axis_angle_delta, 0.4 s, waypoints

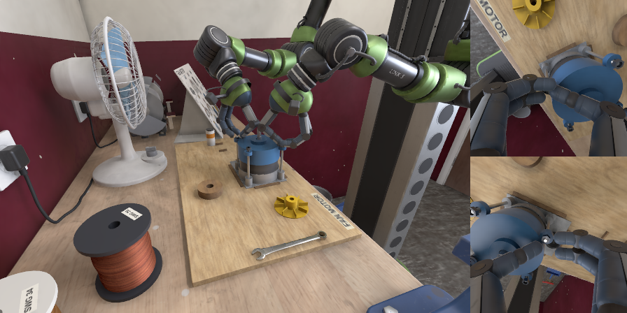R 543 35 108, -3 5 -100, 45 -89 -6, 14, tips 0 -16 130, 12 15 131, -12 15 130. L 465 136 107, 7 -5 -100, 84 -53 8, 0, tips 0 10 127, 12 0 126, -12 -10 130. Base. Camera 721 562 322, -27 -86 -44, -95 32 -3

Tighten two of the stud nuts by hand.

right position: 0.0 0.1 0.0; gripper: 1.5; thumb: 0.0 0.0 0.0; index: 0.0 0.0 0.0; middle: 0.0 0.0 0.0
left position: 0.2 -0.1 -0.1; rotation: -0.03 -0.04 -1.00 18.6; gripper: 0.0; thumb: 0.0 0.1 0.1; index: 0.0 -0.3 0.4; middle: 0.0 0.2 0.1
base: 0.0 0.0 0.0
